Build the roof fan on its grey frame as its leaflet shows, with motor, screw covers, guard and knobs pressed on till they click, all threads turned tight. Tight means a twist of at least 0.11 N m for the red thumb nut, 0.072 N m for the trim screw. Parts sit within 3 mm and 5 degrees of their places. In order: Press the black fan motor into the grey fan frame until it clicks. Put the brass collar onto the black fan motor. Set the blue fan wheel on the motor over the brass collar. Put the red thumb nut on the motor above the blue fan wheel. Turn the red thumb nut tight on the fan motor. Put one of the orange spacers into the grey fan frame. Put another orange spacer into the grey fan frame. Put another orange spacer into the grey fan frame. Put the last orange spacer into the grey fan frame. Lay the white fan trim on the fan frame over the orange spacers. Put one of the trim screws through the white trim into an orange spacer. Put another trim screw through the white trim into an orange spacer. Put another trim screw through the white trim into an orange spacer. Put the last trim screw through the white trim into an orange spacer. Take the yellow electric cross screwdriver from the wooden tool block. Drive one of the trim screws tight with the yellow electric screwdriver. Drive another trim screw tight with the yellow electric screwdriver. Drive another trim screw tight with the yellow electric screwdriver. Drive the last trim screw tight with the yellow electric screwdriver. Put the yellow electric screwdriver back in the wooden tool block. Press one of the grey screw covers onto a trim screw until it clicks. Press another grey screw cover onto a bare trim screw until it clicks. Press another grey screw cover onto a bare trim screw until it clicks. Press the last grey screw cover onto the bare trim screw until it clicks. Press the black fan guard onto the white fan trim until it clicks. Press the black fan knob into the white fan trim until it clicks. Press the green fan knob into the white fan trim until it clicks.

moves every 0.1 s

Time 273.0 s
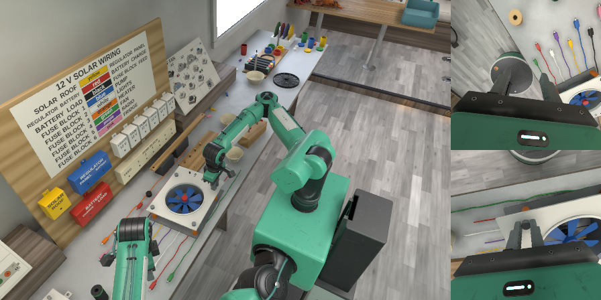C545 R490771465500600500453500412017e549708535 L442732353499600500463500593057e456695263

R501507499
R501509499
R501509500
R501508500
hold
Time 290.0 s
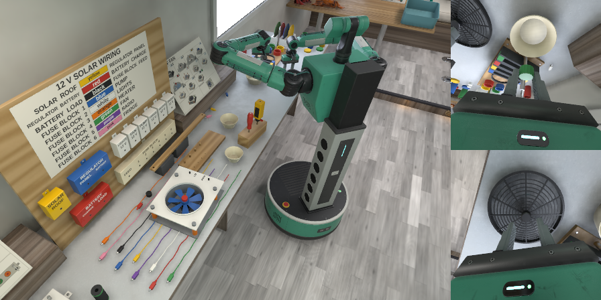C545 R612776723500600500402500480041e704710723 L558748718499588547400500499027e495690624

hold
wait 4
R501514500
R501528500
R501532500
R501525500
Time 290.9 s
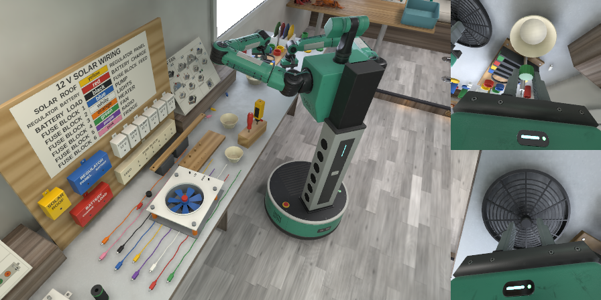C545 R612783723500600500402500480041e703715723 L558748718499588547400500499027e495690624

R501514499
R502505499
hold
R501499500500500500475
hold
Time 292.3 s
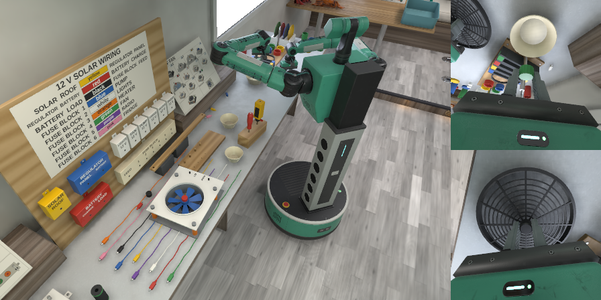C545 R611785724500600500402500480023e703716723 L558748718499588547400500499027e496691624

R495455496500497500500
R488449491500494500500 L500498497501502500500
R479451485500490500500 L493501486500507500500
R470452482500487500500 L484499474500514500500
R466456479500485500500 L476498463500520499500
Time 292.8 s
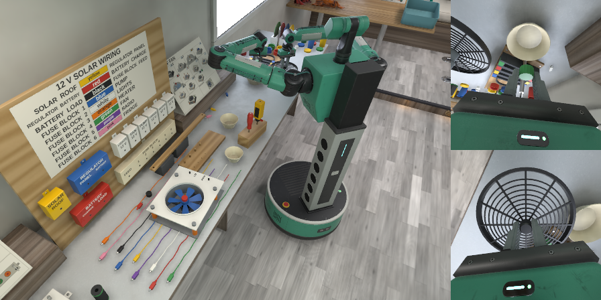C545 R603763719500600500406500467023e695703722 L555748713504588547400499509027e492693616

R468459479500486500500 L474498459500522499500
R475467484500489500500 L478499464500519500500
R484477489500492501500 L486499475500514500500
R494488496500496501500e491493497 L494500488499508500500
R499495499 L500499496
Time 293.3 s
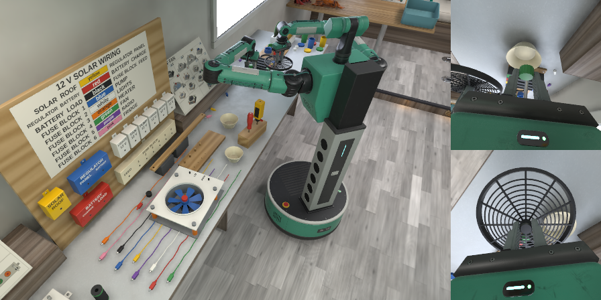C545 R591748712500600500413500451023e684697719 L544748697518588544407500538027e487701594

hold
L501499499
hold
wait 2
L501499500
hold
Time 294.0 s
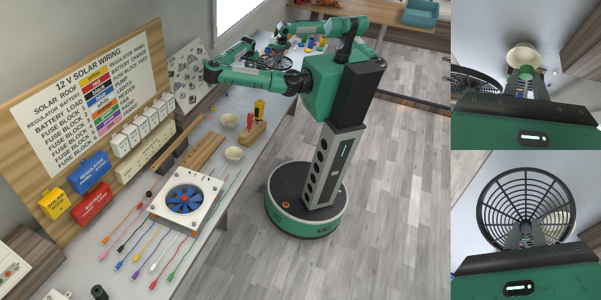C545 R591748712500600500413500451023e683696719 L544748697518588543407500538027e487701593

hold
hold
B499502503
B495508514
R501499498 B489517530
L498498496501500500500 B483525546
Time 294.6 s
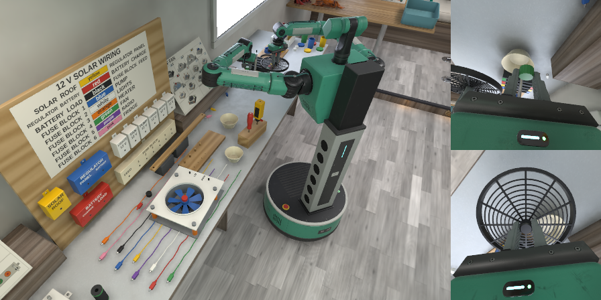C545 R581748704499600499416499446023e675696717 L535748688515589544405500532027e484701584

B478532558
B474537567
B472539572
B472539572
B474537568
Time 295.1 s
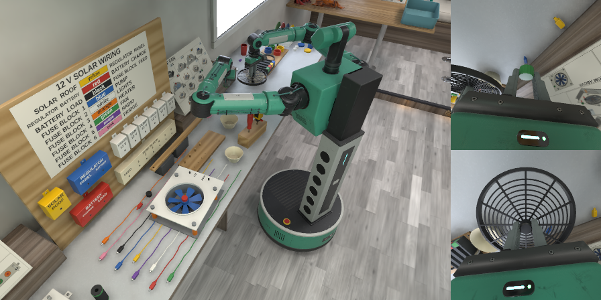C545 R544748667500600500430500428023e631696701 L503748641505588547401500511027e477701525

L503499501 B477533560
B481526549
B487518534
B494510518
B498507511
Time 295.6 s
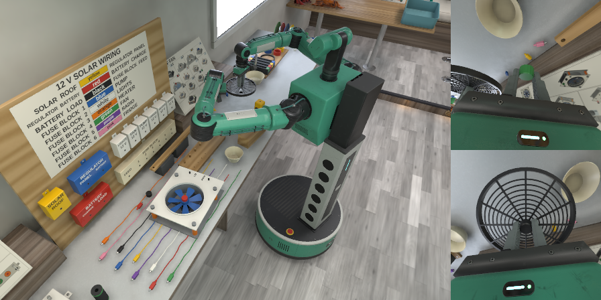C545 R524748638500600500442500418023e606696685 L488748605498588548400500495027e480701488

B499511518
B497521533
B495532548
B493540559
B492545567
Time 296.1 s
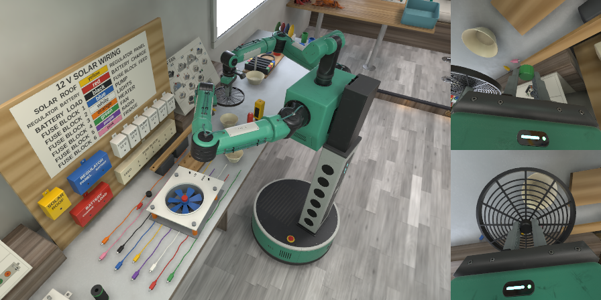C545 R503748608500600500456500410023e580696670 L472748570490588546402500479027e482701458

B492546572
B492546572
B492543567
B493538559
B495531548
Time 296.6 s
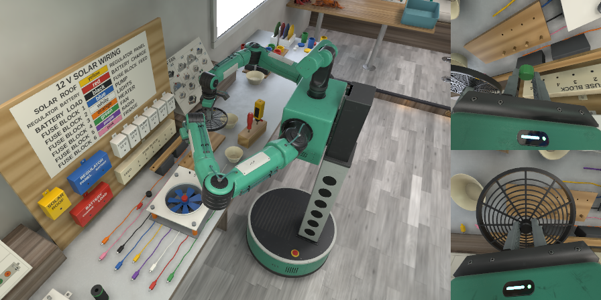C545 R480748558500600500478500402023e540696635 L459748514480588543410500457027e496701406

B497521533
B498511516
B501506510
B504512519
B507521535
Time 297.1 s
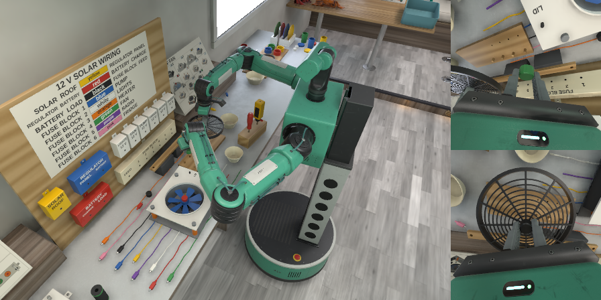C545 R475748544500600499486499401023e528696622 L458747498476588540413499450027e503701390

B509531549
B511539561
B512544568
B512546572
B511545571
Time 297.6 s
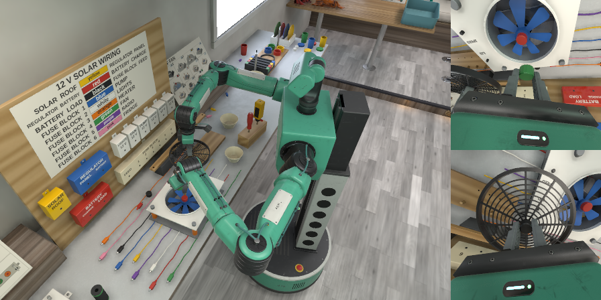C545 R459748491500600500509500400023e494696584 L453748443468588534428500431027e522701352

B511542567
B510536558
B508528546
B505519531
B503509515
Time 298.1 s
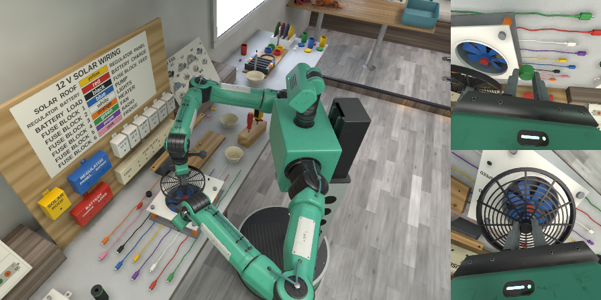C545 R457748453500600500526500403023e473696547 L458748404462588529440500420027e544701324

hold
hold
hold
hold
hold
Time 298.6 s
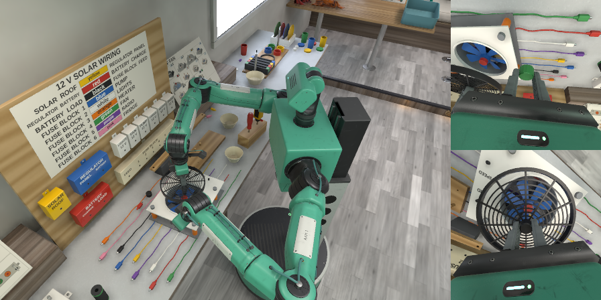C545 R457748453500600500526500403023e473696545 L458748404462588528440500420027e545701323

hold
hold
R495511506500501500500
R491522509500502500500
R492527508
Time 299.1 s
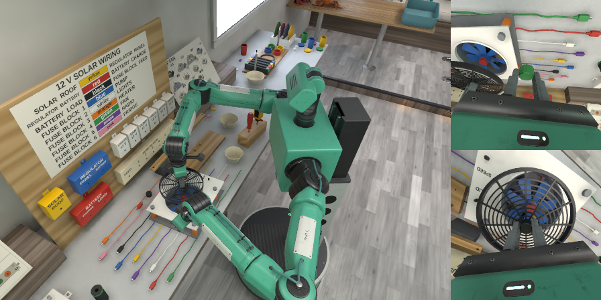C545 R454754456500600500524500403023e472699547 L458748405462588528440500420027e545701323

R496523504
R500513502500500501500
R502504501
R502499501
L501499501
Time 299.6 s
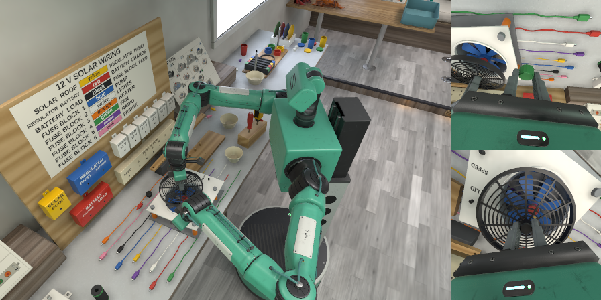C545 R453759456500600500524500403023e472703547 L458748405462588528440500420027e545701323

R501500500
R505509495
R510518490e499508489
R510521490e499509488
R507518494
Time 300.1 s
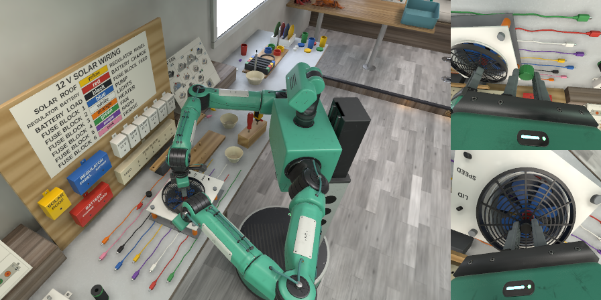C545 R456767452500600500524500403023e471705544 L458748404462588528440500420027e545701323

R504514498
R502511500
R501509501
R501510501
R501514501
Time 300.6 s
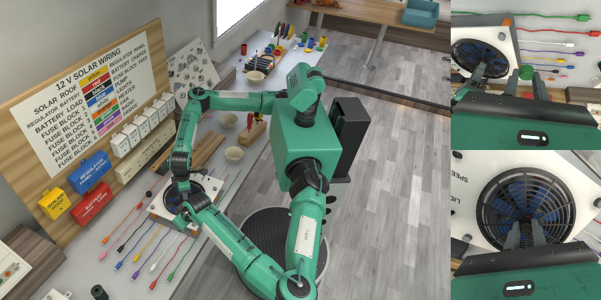C545 R457770452499600500524500403023e471708543 L459748405462588528440500420027e545701323

R501517501
hold
R502517502
hold
hold
R502507502
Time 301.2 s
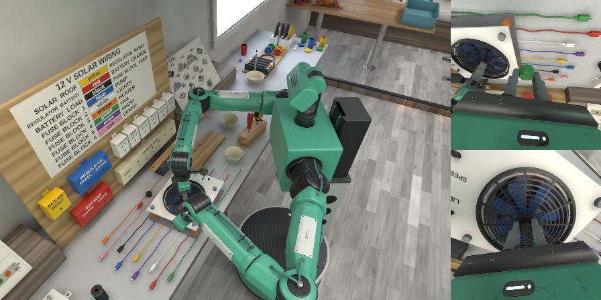C545 R457770452499600500524500403023e471708543 L459748405462588528440500420027e544701323

R502499502
R502497502
hold
hold
hold
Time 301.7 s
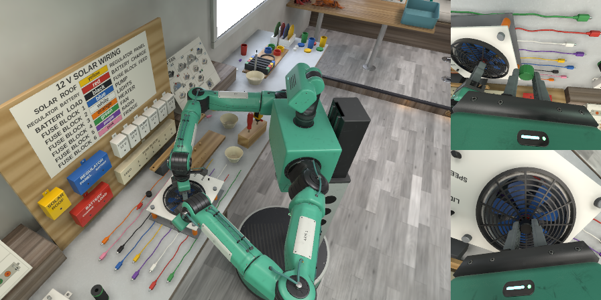C545 R457770452499600500524500403023e471708544 L458748404462588528440500420027e545701323

R502497502500500499510
hold
R501497501500500500516
hold
R501497501
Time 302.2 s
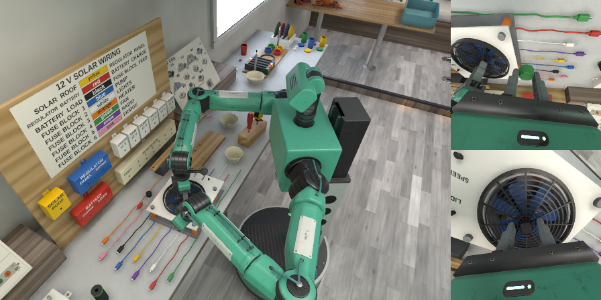C545 R457770452499600500524500403042e471708543 L458748405462588528440500420027e545701323

R501482501e501488500
R499469502500504499500
R493473504500521499500
R486487507500540498500
R480496509500550497500e500499503
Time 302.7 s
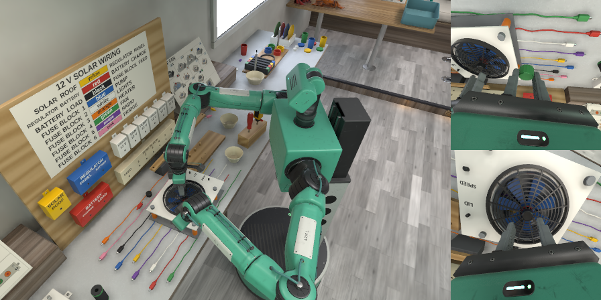C545 R454760453501600500495500400042e472703544 L459748405462588528440500420027e545701323

R479499510499554497500e500498505
R479499510499555498500e500498505
R480499509499555499500e500501505
R479499508498554499500e500501505
R479500509498554499500e500500505
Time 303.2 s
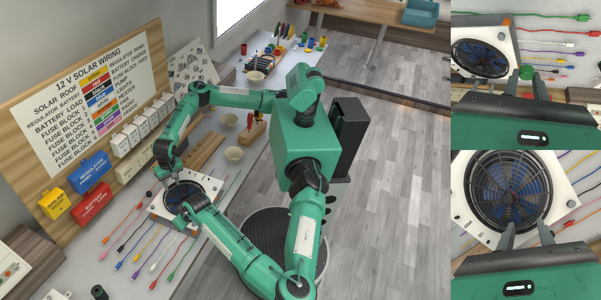C545 R442760458503600495414500449042e472702548 L458748405462588528440500420027e545701323

R478499509497555499500e500498505
R478499509497555500500e501497507
R478499509497555500500e501496505
R478499510498555501500e501495502
R478499510498555501500e501496501
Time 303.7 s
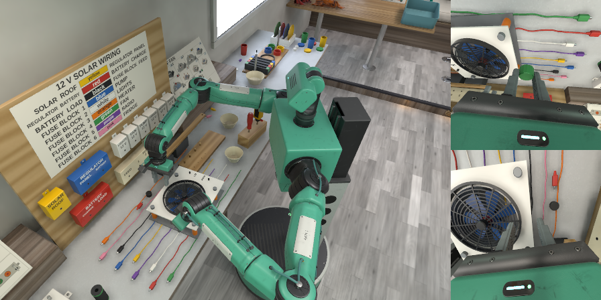C545 R430760462496599491410500544042e472699551 L458748405462588528440500420027e545701323

R478499510498554502500e500496497
R477500511498554502500e500495494
R478501511499555502500e500496490
R478505511500555502500e500500487
R479510511500554503500e499501483
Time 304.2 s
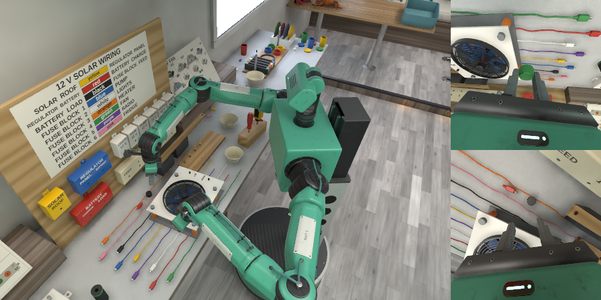C545 R418761467486599498488500599042e473697548 L458748405462588528440500420027e545701323

R481523511500550503500
R484534509500543503500
R491538506500527502500
R497532503500511501500
R501518502
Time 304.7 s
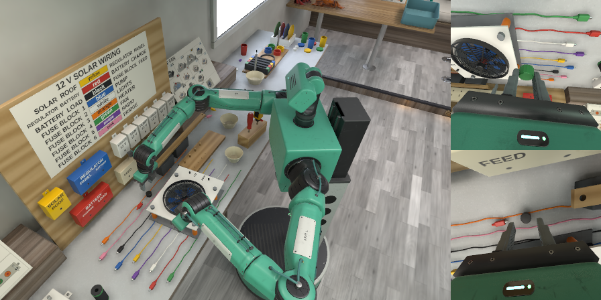C545 R411777471485599508548500588042e471705542 L458748405462588528440500420027e545701323

R502506501
hold
R501499501
hold
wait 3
R501499500
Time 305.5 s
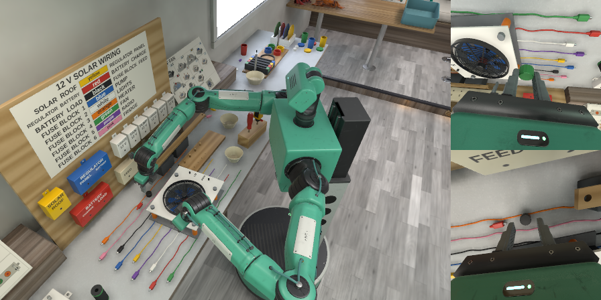C545 R411779471485598508548500588042e471706542 L458748405462588528440500420027e545701323

hold
hold
hold
R500513501e499508493
R499526500e500514492
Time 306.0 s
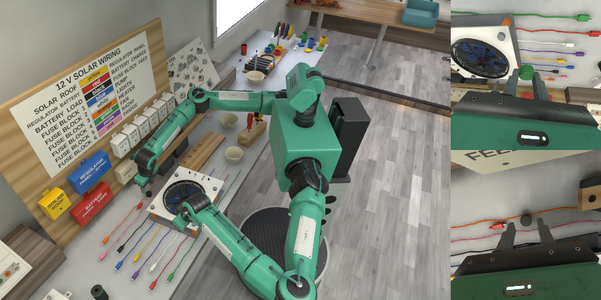C545 R411783471485598508548500588042e471707541 L459748405462588528440500420027e545701323

R499531500e500518492
R500525500
R501514501
hold
hold
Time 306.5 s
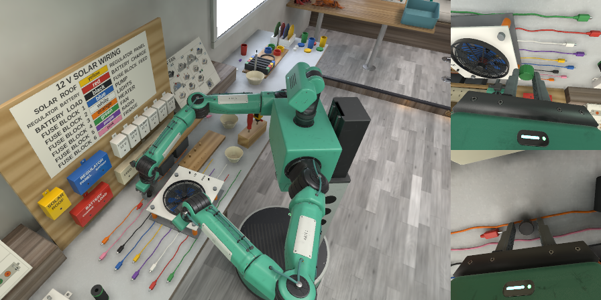C545 R410791470485598508548500588042e471712539 L458748405462588528440500420027e545701323

R501498501500500500474
hold
hold
hold
R501499501500500500490
R501499501500500500490
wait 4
R501482502
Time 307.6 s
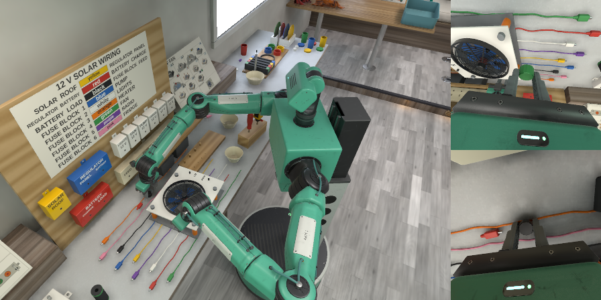C545 R410791470485598508548500588027e471712539 L458748405462588528440500420027e545701323

R502465502
R507450505500496500500e501473511
R516447509500490500500e503467521
R530452518500480500500e505469539
R545464525500473499500e508475551
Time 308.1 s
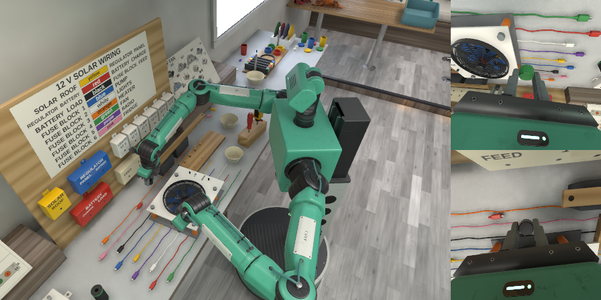C545 R416769474483598506534500594027e472698550 L458748404462588528440500420027e545701323

R556475523500471499500e510480550
R562481515500472499500e511484542
R565485507500475499500e509489529
R567487502500478499500e508490521
R567488498500481499500e507488513
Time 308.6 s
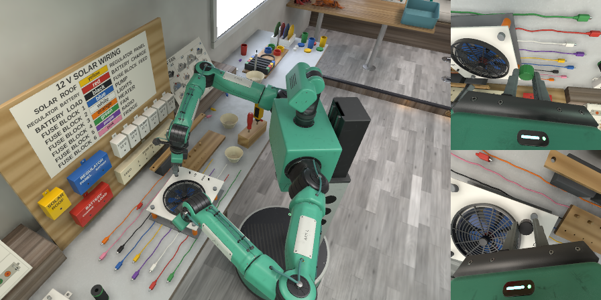C545 R447759480482598497488501599027e478689570 L458748405462588528440500420027e545701323

R567490496501482499500
R566491495501483499500
R562494496500484499500
R543506498500489499500
R523516499500494499500
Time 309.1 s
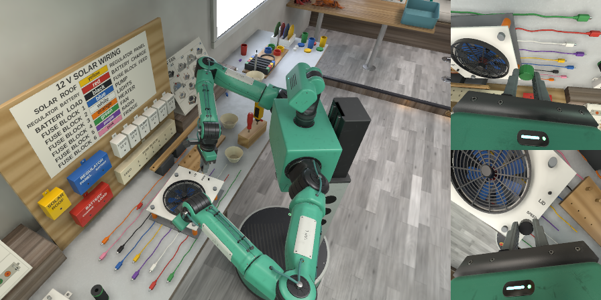C545 R478756477483598493461500592027e479686572 L459748405462588528440500420027e545701323

R509515500
R503506500
hold
hold
R503512502e498505500
